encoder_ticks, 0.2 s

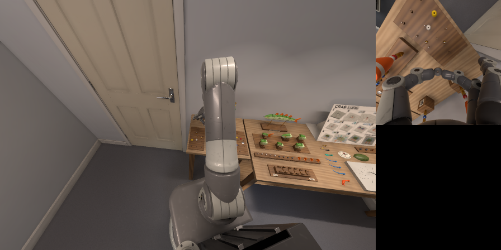R joints 10 39 -11 104 3 43 -60, 583 -176 110, 4 1 -100, 95 32 4, 14, tips 0 -21 158, 30 100 174, 0 17 160, -30 100 174. Torso joints 827. Camera 13 135 871, 61 -18 -77, -29 -96 0
2164,2488,1919,3232,2079,2533,1371,14,0,-21,158,30,100,174,0,17,160,-30,100,174,827

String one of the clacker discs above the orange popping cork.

2159,2445,1909,3237,2052,2580,1366,0,0,-16,156,30,101,173,0,11,157,-30,100,174,827
